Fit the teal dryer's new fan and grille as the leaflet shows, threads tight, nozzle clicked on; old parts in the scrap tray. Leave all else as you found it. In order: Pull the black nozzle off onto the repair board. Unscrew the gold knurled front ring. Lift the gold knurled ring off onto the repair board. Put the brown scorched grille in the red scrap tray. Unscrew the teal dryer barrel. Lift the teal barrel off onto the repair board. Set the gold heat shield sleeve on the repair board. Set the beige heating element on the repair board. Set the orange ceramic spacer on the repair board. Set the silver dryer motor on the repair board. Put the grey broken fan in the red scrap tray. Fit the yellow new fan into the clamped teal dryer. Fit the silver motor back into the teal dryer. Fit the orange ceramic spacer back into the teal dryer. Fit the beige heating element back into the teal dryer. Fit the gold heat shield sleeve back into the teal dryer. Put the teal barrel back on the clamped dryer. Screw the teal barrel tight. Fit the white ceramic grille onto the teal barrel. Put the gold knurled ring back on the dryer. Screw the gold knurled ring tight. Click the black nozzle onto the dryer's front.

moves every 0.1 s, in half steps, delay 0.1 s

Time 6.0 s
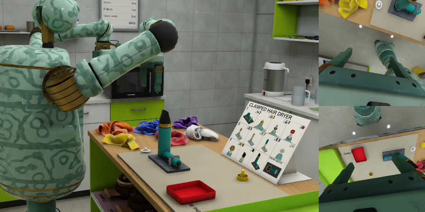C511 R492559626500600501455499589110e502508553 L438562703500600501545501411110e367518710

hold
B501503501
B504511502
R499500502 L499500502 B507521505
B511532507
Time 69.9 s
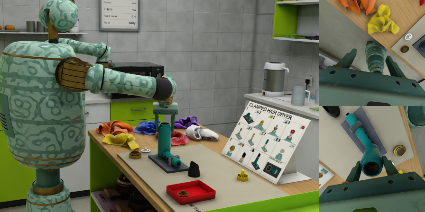C511 R508621700500600500401500489059e502559627 L430590758500600501574500433086e362531783

R500498500499392502500
R500498500499390502500
R500498500499388502500
R500498500499388502500
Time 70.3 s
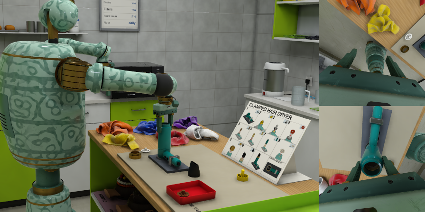C511 R508621700501600501436501423059e503555628 L430590758500600501574500433086e362531783

R500498500497390501500
R500498500497390501500
R500498500497388501500
R500498500497388501500
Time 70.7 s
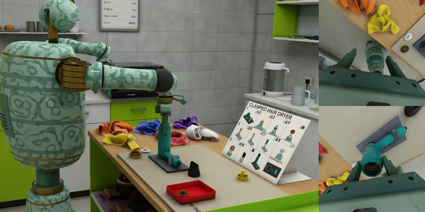C511 R508620700500600501514501401059e503551628 L430590757500600501574500433086e362531783

R500498500497390501500
R500498500497388501500
R500498500497390501500
R500498500498388499500
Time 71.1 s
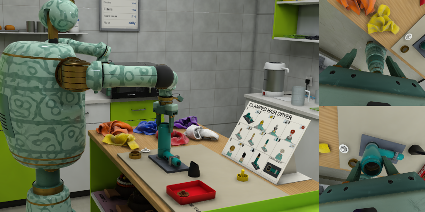C511 R508620700499600501583501444059e503548629 L430590758500600501574500433086e362531783

R500498500498390499500
R500498500500390500500
R500498500499390502500
R500498500499388502500
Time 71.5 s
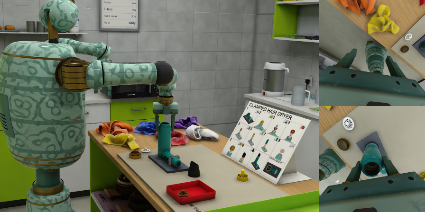C511 R508620700500600500597500524059e503545630 L430590758500600501574500433086e362531783

R500498500499388502500
R501498498497388501500
R501498498497390501500
R501498498497388501500
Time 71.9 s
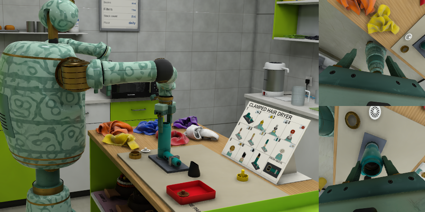C511 R508620700500600500547500588059e502543631 L430590758500600501574500433086e362531783

R501498498497388501500
R501498498497390501500
R501498498497388501500
R501498498497398501500
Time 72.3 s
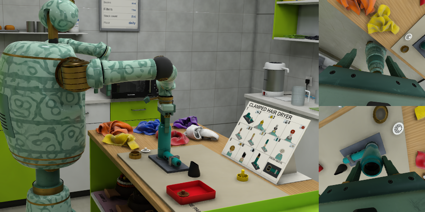C511 R508620700500600501466499594059e502541631 L430590758500600501574500433086e362531783

R501498498498434499500
R501498498498476499500
hold
hold
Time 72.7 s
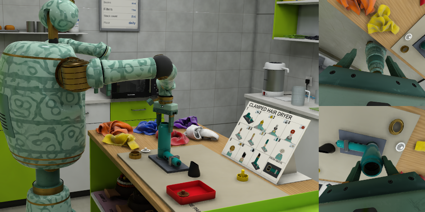C511 R508620700500600501425500567059e502540631 L430590758500600501574500433086e362531783

R501498498498504499513
R501498498498514499500
R501498498498550499500
R498500499498586499500
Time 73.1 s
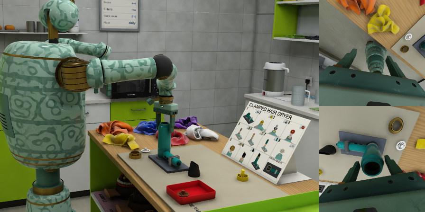C511 R509620700500600500432500573072e502540631 L430590758500600501574500433086e362531783

R498500499500604500500
R498500499501606498500
R498500499501606498500
R498498499500606500500e503516492
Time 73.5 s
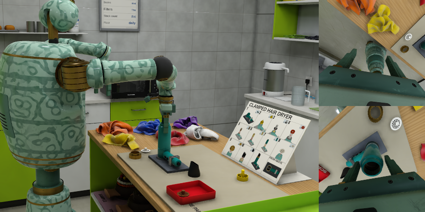C511 R508620700500600500502500600072e502541631 L430590758500600501574500433086e362531783

R500498500500606500500
R500500500501604498500
R498500499501606498500
R498500499500606500500
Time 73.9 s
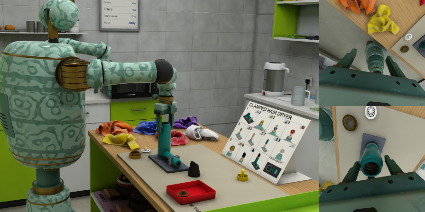C511 R508620700500600500572500569072e502544630 L430590758500600501574500433086e362531783

R498500499500606500500
R501498498501606498500
R499498497501606498500
R500498500501606498500
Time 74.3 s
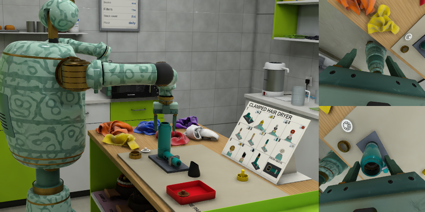C511 R508620700500600500600500496072e503546629 L430590758500600501574500433086e362531783

R500500500500606500500
R498500499500604500500
R498500499501604498500
R500498500501606498500
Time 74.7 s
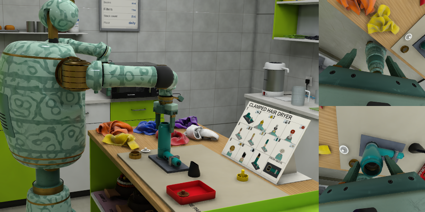C511 R508620700500600501568501426072e503549629 L430590758500600501574500433086e362531783

R500500500500608500500
R500500500500606500500
R500500500500604500500
R499500497499606497500
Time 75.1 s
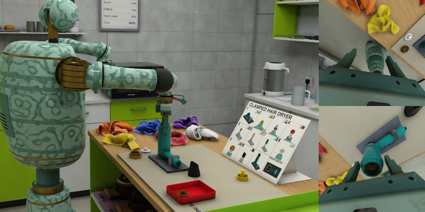C511 R508620700500600501494501400072e503552628 L430590758500600501574500433086e362531783

R498498499499606497500
R498498499500606500500
R500500500500606500500
R500500500501606498500
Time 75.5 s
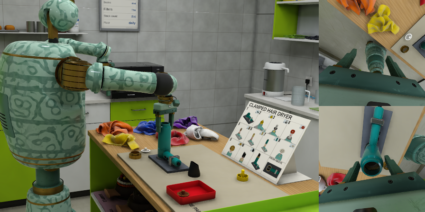C511 R508620700500600500424500435072e503555628 L430590758500600501574500433086e362531783

R498500499501606498500
R498498499501598498473
R500498500500558500500
R500498500500512500500
